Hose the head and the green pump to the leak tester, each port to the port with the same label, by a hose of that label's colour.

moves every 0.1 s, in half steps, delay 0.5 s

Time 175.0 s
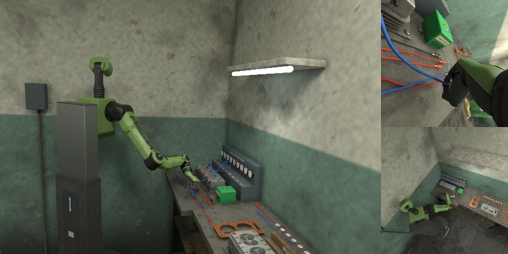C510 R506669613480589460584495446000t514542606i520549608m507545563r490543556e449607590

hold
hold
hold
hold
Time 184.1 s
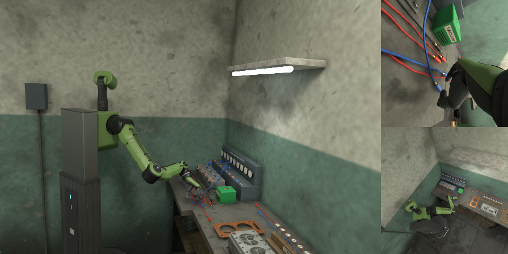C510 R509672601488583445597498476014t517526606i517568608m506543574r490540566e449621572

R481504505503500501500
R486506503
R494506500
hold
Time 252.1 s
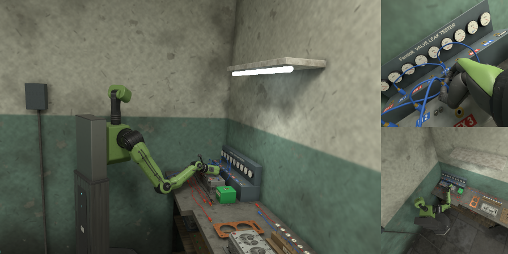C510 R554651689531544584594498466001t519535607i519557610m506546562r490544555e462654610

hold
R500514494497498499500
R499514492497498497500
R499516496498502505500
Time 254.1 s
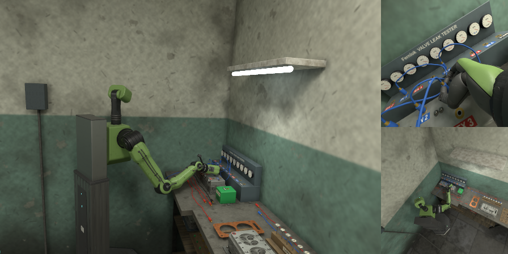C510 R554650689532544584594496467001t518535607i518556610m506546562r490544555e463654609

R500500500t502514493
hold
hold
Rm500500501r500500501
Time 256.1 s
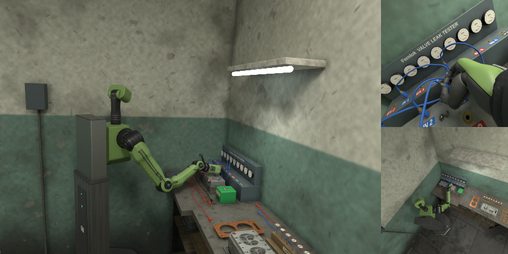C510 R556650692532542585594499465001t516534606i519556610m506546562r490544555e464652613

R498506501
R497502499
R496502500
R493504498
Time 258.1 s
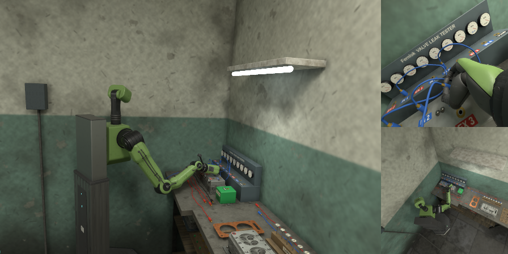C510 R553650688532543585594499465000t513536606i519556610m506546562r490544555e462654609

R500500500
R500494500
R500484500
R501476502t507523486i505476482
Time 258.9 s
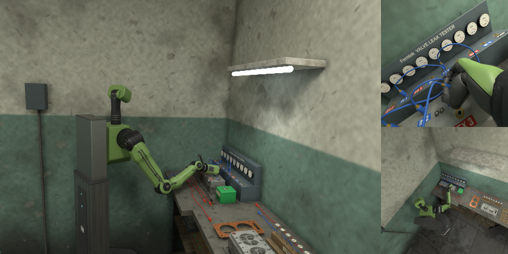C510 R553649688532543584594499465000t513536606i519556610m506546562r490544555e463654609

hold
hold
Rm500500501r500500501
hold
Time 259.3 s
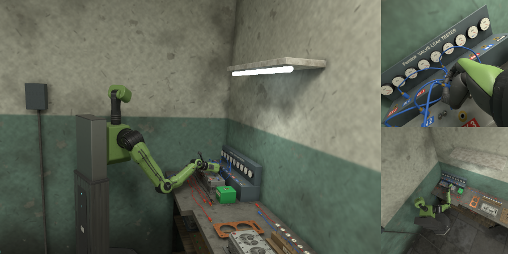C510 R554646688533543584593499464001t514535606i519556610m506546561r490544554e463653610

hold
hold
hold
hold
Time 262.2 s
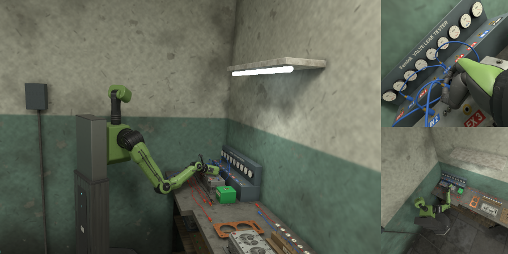C510 R554649691533531589592512462001t515535606i519556610m506546562r490544555e462654610

R500504500
hold
hold
hold
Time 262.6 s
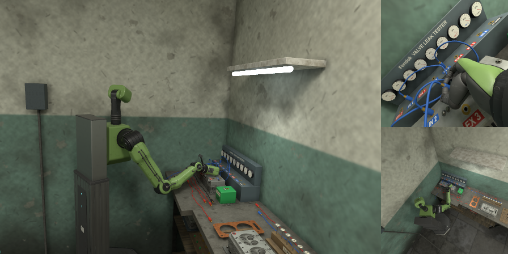C510 R553650690533531589592512462001t515535606i519556610m506546562r490544555e461654610

hold
hold
R499502496496500501500
R500502494492500501500
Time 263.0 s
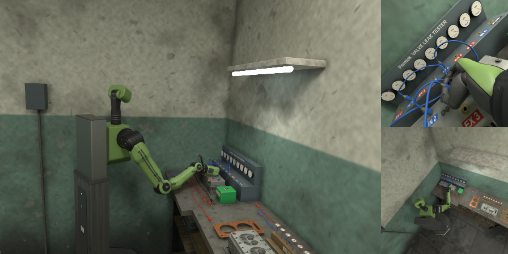C510 R553650690533531589592512462001t515535606i519556610m506546562r490544555e461654610

R501504491490500502500
R501504491488500503500t504517491i504482488
R499506492482500503500t504520489i504480486
R498508494475498503500t504522487i505478483
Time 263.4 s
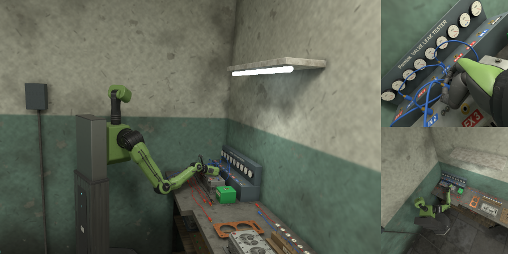C510 R553650690533531589592512462001t515535606i519556610m506546562r490544555e461654610

R499508496472498505500t504525485i506476481
R499510496472496507500t504527482i506474478
R499512496483498505500t505528481i507473477
R498514494
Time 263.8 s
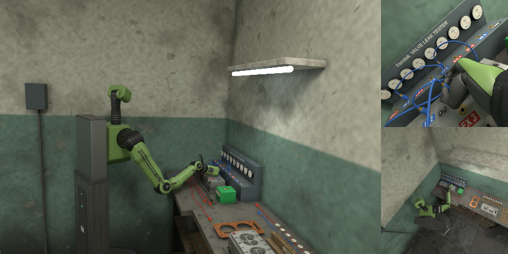C510 R553650689533539586592509461002t516534606i518556610m506546562r490544555e462654610

R500514496
R501516497
R499514498
R498514494
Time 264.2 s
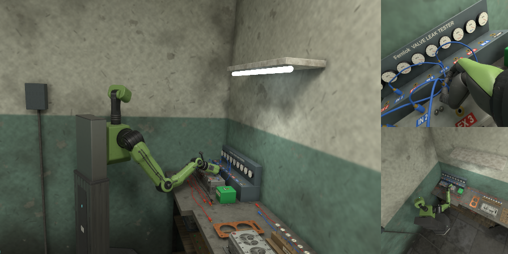C510 R553651688530553579592505462002t516534607i519557610m506546562r490544555e464652613

hold
hold
hold
hold
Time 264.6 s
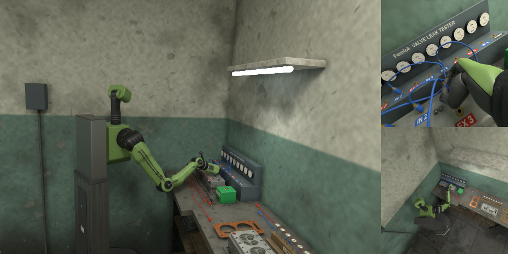C510 R553651689530553579592505462002t517535607i518557610m506546562r490544555e464652613

hold
hold
hold
hold
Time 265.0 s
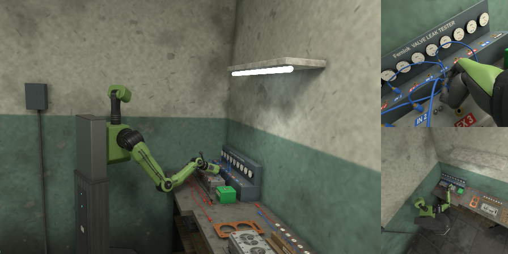C510 R553651688530553579592505462002t517535607i518557610m506546562r490544555e464652613

hold
hold
hold
hold
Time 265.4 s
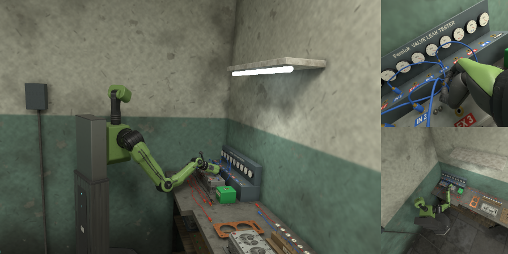C510 R553651688530553579592505462002t517535607i518557610m506546562r490544555e464652613

hold
hold
hold
hold
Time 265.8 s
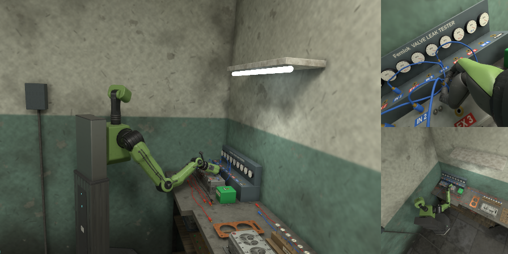C510 R553651688530553579592505462002t517535607i518557610m506546562r490544555e464652613

hold
R500512494
R499512492
R498512490
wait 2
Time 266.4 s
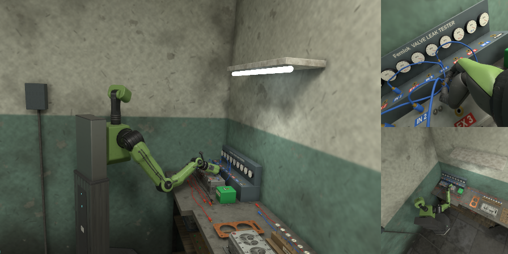C510 R553651688530553579592505462002t517535607i518557610m506546562r490544555e464652613

R499512496
hold
hold
R499512496
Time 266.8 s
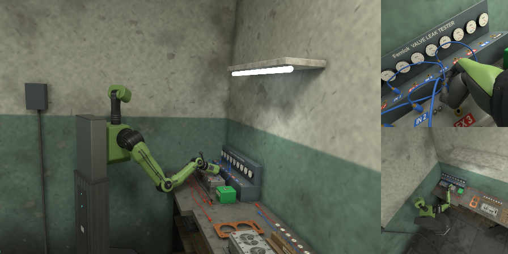C510 R553651688530553579592505462002t517534607i518557610m506546562r490544555e464652612

hold
hold
hold
hold
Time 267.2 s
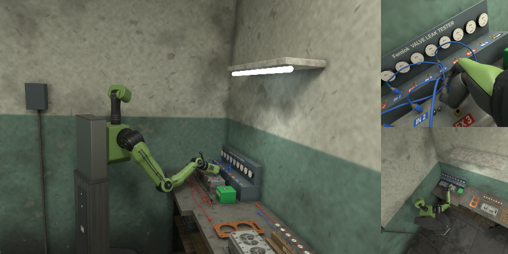C510 R553651688530553579592505462002t518535607i518557610m506546562r490544555e464652612

hold
R499504498t504527481
R499500498t503521487i505479483m500499503r500499502
R497498493498500501500t501506495i502495492m500499506r500499505
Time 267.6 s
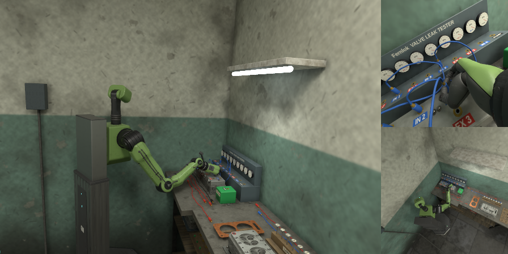C510 R553652688530553579592505462002t518535607i518557611m506546562r490544555e464652612

R493492488t499494499i499508497m500499508r500498507
R488482475497502499500t499492500i498511498m500500506
R487468467499504496500t499491501i498511500m500500505r500499505
R485458463493502494500t500496500i499505500m500500502r500499504
R482450464484498491500t500499500m500499503r500499503
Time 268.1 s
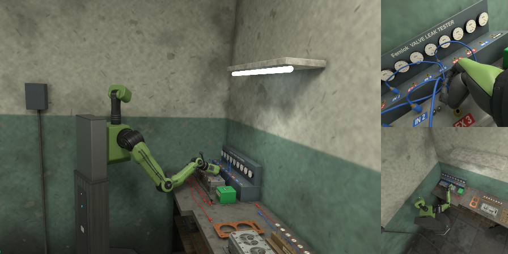C510 R553652687530554579592505462002t518534607i519557610m506545565r490543558e464652612

R473452463464490486500t500501500i500499500
R466464462450482483500
R462478468443476482500
R463492476441472482500
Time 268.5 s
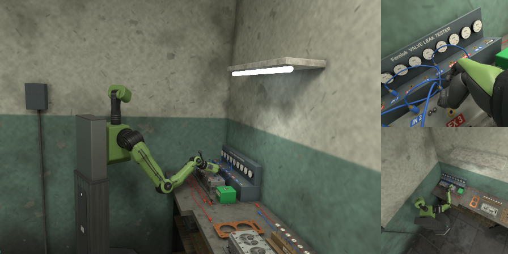C510 R551647681533555577591502460016t517525606i517569607m506544572r490541565e464652607

R462502485441468482500
R461506489442466484500
R457508495445464485500
R454510503447462485500
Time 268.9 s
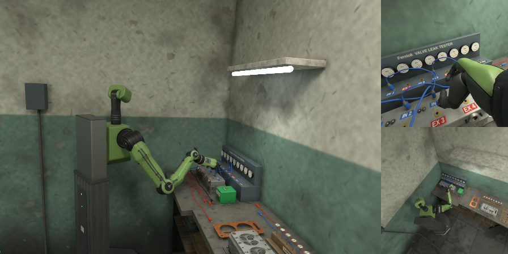C510 R544639673533573560594481472014t517526606i517568607m506543574r490540566e466651602

R454512514450458483500
R456512524452456482500
R464514534453454480500
R478512541456454476500
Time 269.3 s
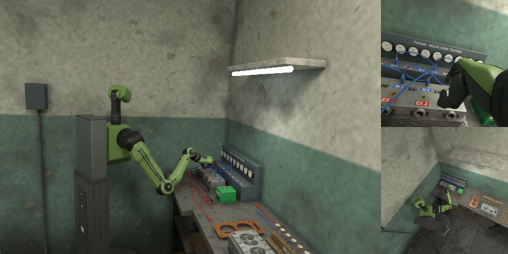C510 R536641669531589534593465506014t517526606i517568607m506543574r490540566e465652602

R495510543457454474500
R509508539456456470500
R521506537455460468500
R531504535457462468500
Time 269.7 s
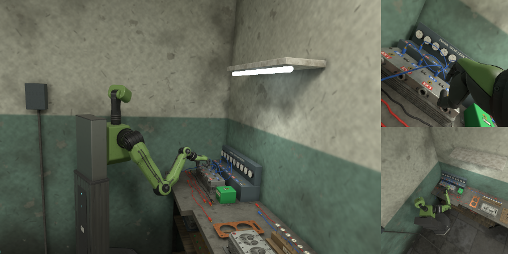C510 R528643672536592513581462546014t517526606i517568607m506543574r490540566e460655608

R541506533456464466500
R549508530456464464500
R560512528453466463500
R569518522456470464500
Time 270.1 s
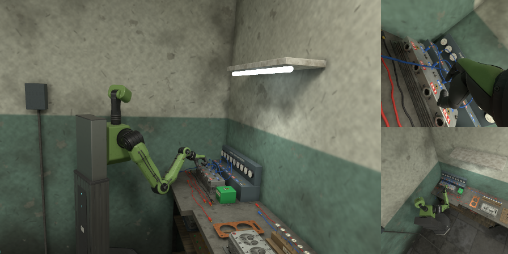C510 R530645680552585499554468578014t517526606i517568607m506543574r490540566e457656616

R563522512468480474500
R548524502481492486500
R527514498493498492500
R512506497
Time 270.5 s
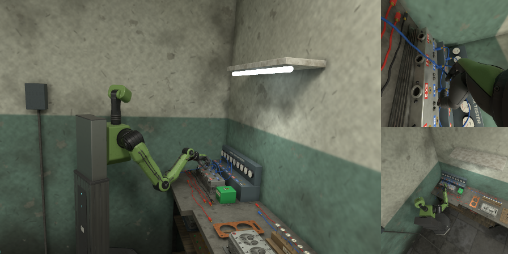C510 R541646685573568489527486595014t517526606i517568607m506543574r490540566e459653622

R502502499
Ri500499501
hold
hold
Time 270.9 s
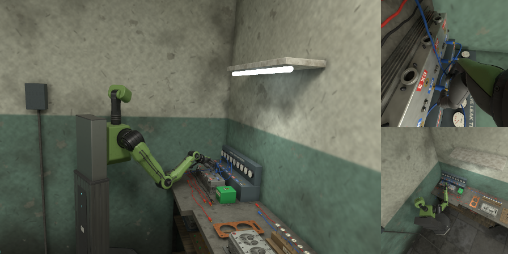C510 R551649687582556486517499599014t517526606i517568607m506543574r490540566e462651624

R500500500
hold
Ri500500499
R502500499
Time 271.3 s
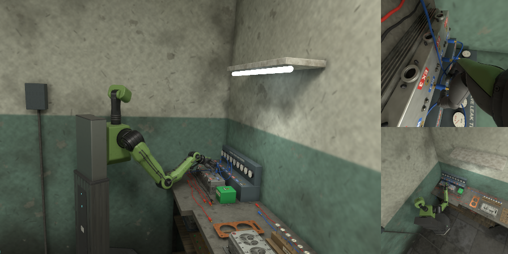C510 R552650687582555486517499599014t517527606i517567608m506543574r490540566e462651624

R508502499
R514504499
R514504499
R512504497497500499500
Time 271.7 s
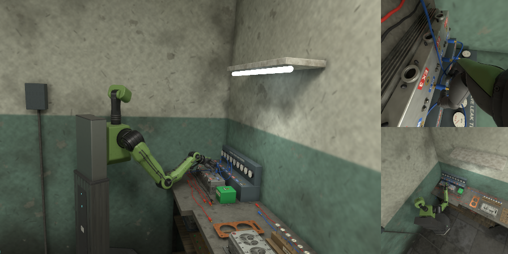C510 R552650687582555486517499599013t517527606i517567608m506543574r490540566e462651624

R510502498
R508502499500500500500
hold
Ri500501501
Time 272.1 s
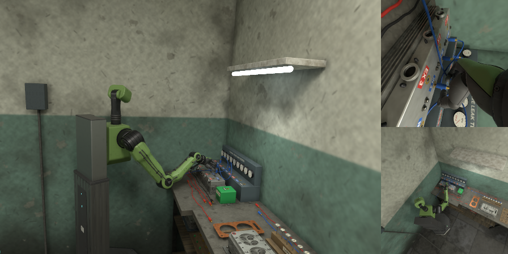C510 R554650687582555486517499598014t517527606i517567607m506543574r490540566e463650624

Rt500502500i500499501
Rt501505500i501495500
hold
Ri500495500
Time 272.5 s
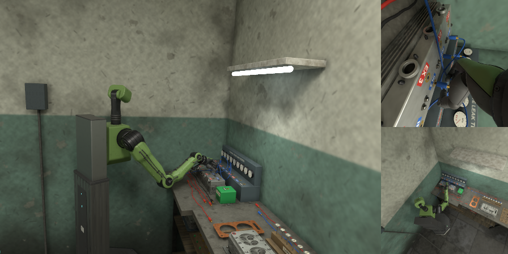C510 R555651686583554485518500598014t517527606i517567607m506543574r490540566e464650624

Ri500495500
Rt500501500i501495500
Rt500502500i501495500
R500500500500500500500t500503500i501495500
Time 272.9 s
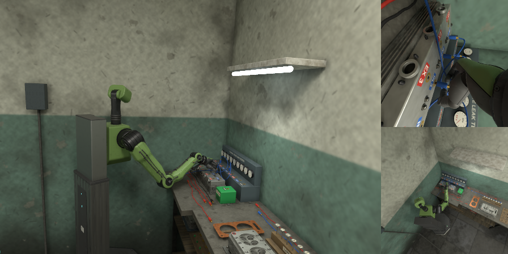C510 R555651686583554485518500598008t518530606i518564608m506543574r490540566e464650624

Ri500498499
Rt501512493i502488492m500500498r500500498
Rt503523485i505479484m500500497r500500497
Rt504528480i507474479m500500497r500500497
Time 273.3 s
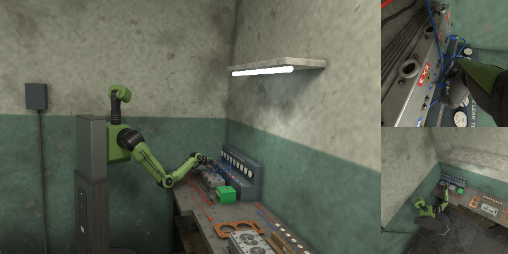C510 R555651686583554485518500598003t518532607i519558608m506543574r490540566e464650624

Rm500500497r500500497
Rt503524484i506477483m500500497r500500497
Rt503520487i505479486m500500497r500500497
Rt502516490i504483489m500500497r500500497
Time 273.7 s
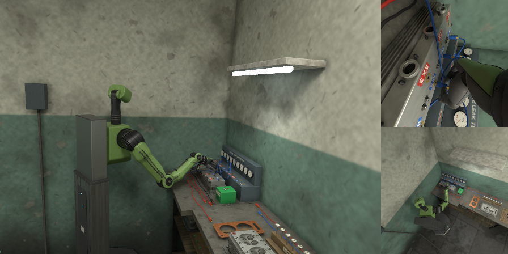C510 R555651686583554485518500598001t518534606i518557608m507543573r490540564e464650624

R502500499t501514492i503485491m500500497r500501497
Rm500500497r500501497
hold
Rt501516491i503484490m500500497r500501498
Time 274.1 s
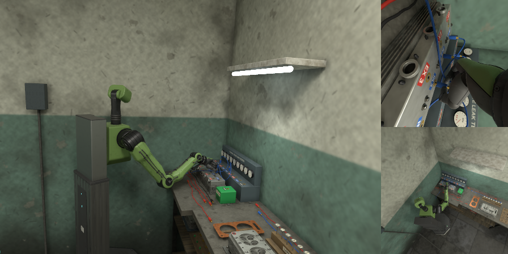C510 R555651686583554485518500598001t518535607i518557609m507543569r490540561e464650624

Rt501517489i503482488m500501498
Rt502520487i504480486r500502499
Rt503523485i505477484m500501499r500501500
R499504503t502520487i504480486
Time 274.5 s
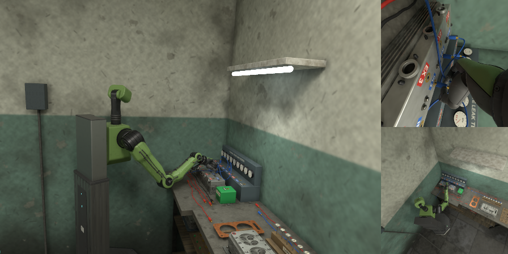C510 R555650686583554485518500598001t518534607i519557609m507544565r490541557e464650624

R498508505t503523484i505477483
R497512503504500500500t503522485i505478484
R498518501506500500500t503523485i505477483
R499524498510502498500t504525482i506475480
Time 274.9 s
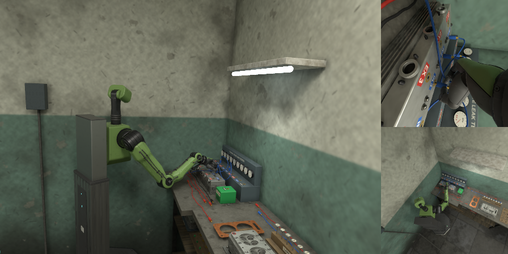C510 R555651686583554485518500598001t518535607i518557609m507545563r490543556e464650624

R499528498511502500500t505527480i507473478
R501534497511502500500t506528479i507472476
R501536497509502501500
R503538497509502501500
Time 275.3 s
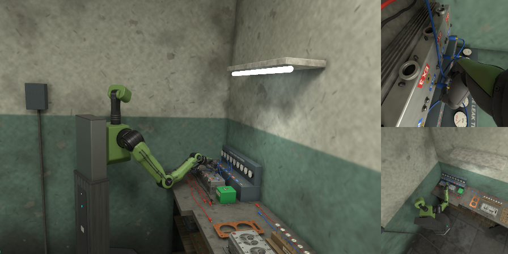C510 R555651687583554487518497598001t516535607i518557609m507545562r490543556e463651623

R504542499507502502500
R501542497510502503500
R499540496512502502500
R501536497
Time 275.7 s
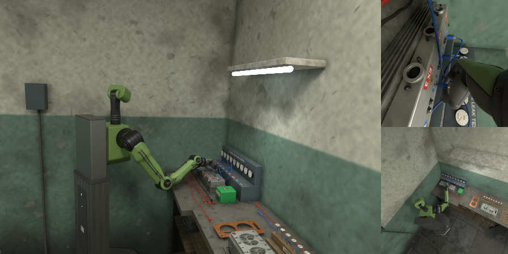C510 R554652686585553490518488598001t514536606i518558610m507545562r490543556e462652620

R502530499499500503500
R507530502487500505500
R510532503481500507500
R509532501488500507500
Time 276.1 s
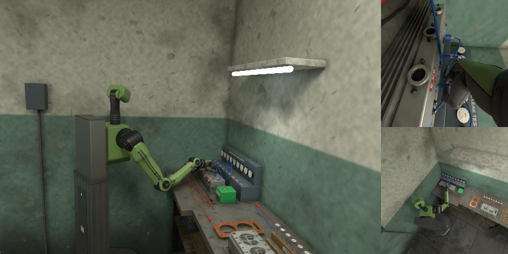C510 R554654686585552494519480596000t513536606i518558610m507545562r490543556e460654618

R506532500500500504500
hold
hold
R506530500495500504500
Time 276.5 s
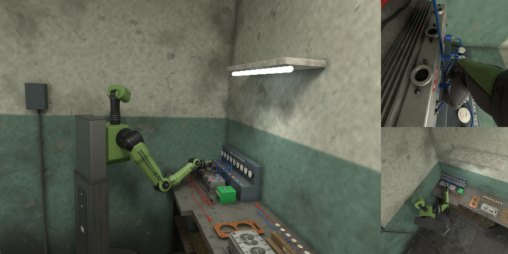C510 R554654686585552492518485597000t513536606i518558610m507545562r490543556e461653619

R505522502490500506500
R506512504481498507500
R505504507477498507500
R505498507479496506500
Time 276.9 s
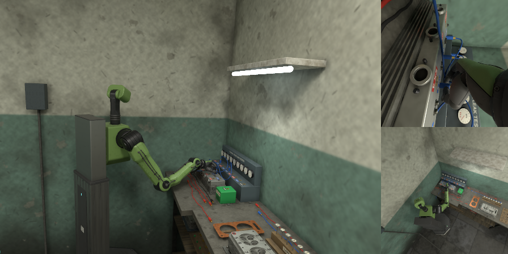C510 R554654686585552493518484597000t513536606i518558610m507545562r490543556e461653619

R504494505
R503494503496500501500
R501494504
hold
